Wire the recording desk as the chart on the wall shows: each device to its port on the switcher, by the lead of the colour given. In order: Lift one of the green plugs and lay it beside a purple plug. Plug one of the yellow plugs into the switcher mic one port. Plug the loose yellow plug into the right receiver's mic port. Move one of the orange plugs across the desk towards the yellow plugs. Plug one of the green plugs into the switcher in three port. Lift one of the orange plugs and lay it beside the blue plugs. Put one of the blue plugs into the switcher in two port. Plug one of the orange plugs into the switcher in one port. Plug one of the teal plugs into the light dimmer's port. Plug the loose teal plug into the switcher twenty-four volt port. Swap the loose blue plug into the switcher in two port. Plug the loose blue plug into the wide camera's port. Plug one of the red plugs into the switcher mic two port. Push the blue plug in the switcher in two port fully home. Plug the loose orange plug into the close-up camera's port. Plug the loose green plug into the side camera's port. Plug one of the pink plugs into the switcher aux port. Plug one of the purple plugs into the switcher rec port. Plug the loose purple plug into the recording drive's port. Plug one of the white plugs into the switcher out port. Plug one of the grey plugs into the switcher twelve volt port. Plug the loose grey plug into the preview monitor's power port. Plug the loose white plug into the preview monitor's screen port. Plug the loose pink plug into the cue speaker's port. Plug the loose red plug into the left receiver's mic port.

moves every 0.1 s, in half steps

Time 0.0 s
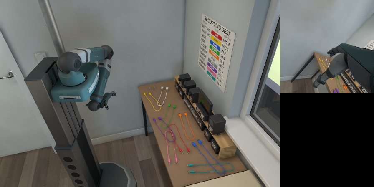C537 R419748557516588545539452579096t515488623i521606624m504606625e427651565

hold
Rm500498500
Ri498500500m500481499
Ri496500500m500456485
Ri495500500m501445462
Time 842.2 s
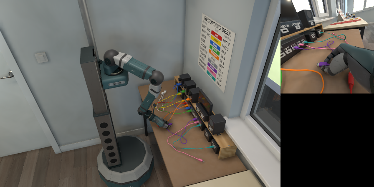C537 R527804541575561525531500405005t516533623i516562624m506543568e508692540

Rm500501498
Rt501502500i500499500m500501500
Rt500503500
Rt500502500m500500502
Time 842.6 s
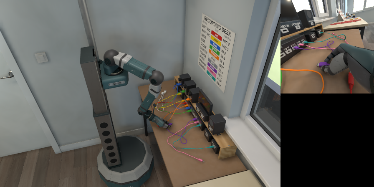C537 R527804541575562525531500405006t516532624i516563625m506544567e508692540

Ri500499500m500500502
R502502499t499500500m500500503
R506504499i499500500
R508504500500498500500m500500503
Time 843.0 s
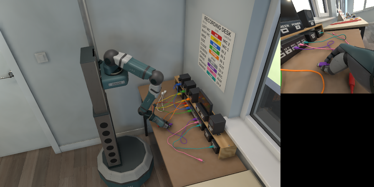C537 R528804541575561525531500405006t516532624i515563625m506544570e508692540

hold
Rt499500500
Rt499501500i500499500m500500501
Rt499506498i501494498
Rt500512496i502489496m500500497
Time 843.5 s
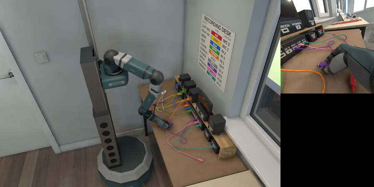C537 R528804541575561525532500405005t516533624i516562625m506544572e508692541

Rt501517494i503484494
R500504500t500516494m500500497
Rm500500497
Rm500500497
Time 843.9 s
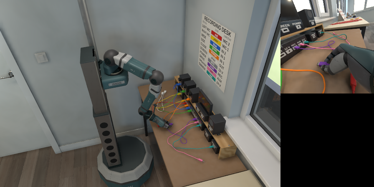C537 R528804541575561525532500405003t517534623i516561624m507544568e508692541

Rt499515495m500500497
hold
Rm500500497
hold
Rt499512497i501489497
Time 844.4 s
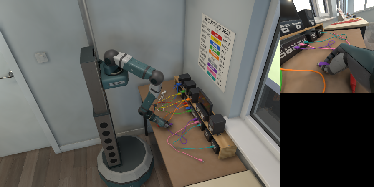C537 R528804541575561525532500405003t517534623i516561624m507544563e508692541

Rt499504499i500496499m500500501
Rt500499500i500501500m500500502
Rt500498500i500502500
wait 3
R504502501
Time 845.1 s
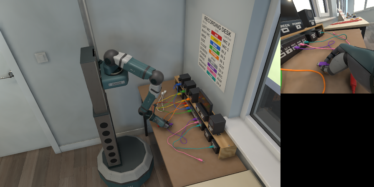C537 R528804541575561525532500405006t517532624i516562624m507544565e508692541

R506502501500498500500i500502500
R506502501t499500499
hold
Rt497502500i498500501m500500509
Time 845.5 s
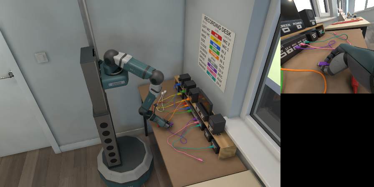C537 R529804542575561526533500405007t517532623i517563624m507544565e508692541

Rt498501501
Ri499500501
Rt499500500
Rt500507498i501494498m500500499
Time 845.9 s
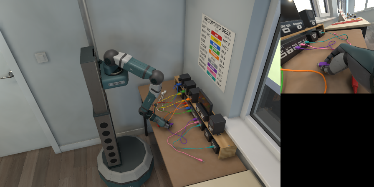C537 R529804542575561526533500405006t517532624i516563625m507544574e508692541

Rt500514496i502487496m500500497
Rt500516495i502485495
Rt500516495i502485495m500500497
Ri502485495m500500497
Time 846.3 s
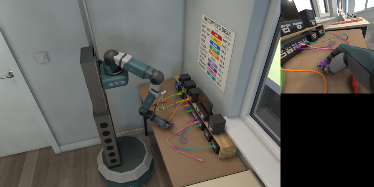C537 R529804542575561526533500405003t517534624i516561624m507544571e508692541

Rm500500497
Rm500500497
hold
Rm500500497
R500500500
R500480500m500500497
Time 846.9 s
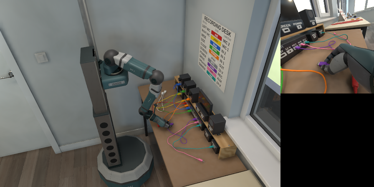C537 R529804542575561526533500405003t517534624i516561625m507544566e508692541

R500454498
R506432485500504500500t500510497i501490497m500501498
R512424468500506500500t500505498i501494498
R521434445500510500500t500507498i501492498
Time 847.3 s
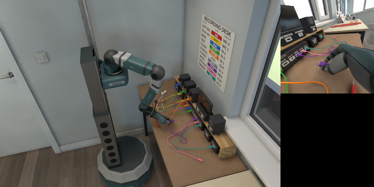C537 R530791538575562524530500405004t516534624i515561625m507545563e510679538

R529448431500514498500t500506498i501494498
R529468427500514498500
R527484430500512498500
R521496443500510500500
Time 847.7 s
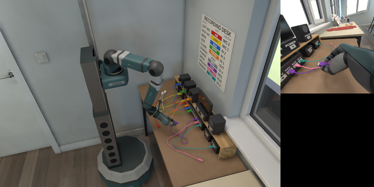C537 R537784524578561517521500402005t516534624i515562625m507545563e507669531

R513500462500506500500
R507500479
hold
hold
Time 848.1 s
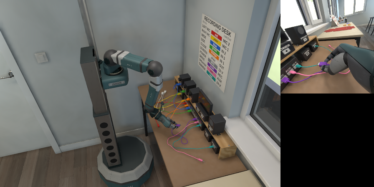C537 R539784519578561515518500402005t516534624i515562624m507545563e506668529

R499500498
hold
R500500500500500500500
hold
B504500500
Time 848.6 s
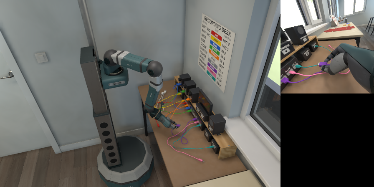C537 R539784518578561514518500402005t516534624i515562624m507545563e505668529

B516500500
B532500500
B546500500
R504502501 B553500500
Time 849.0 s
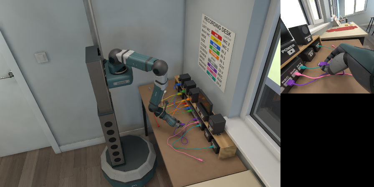C537 R550784521578561514518500402005t516534624i516561624m507545563e517668531

B552500500
B544500500
B532500500
B515500500
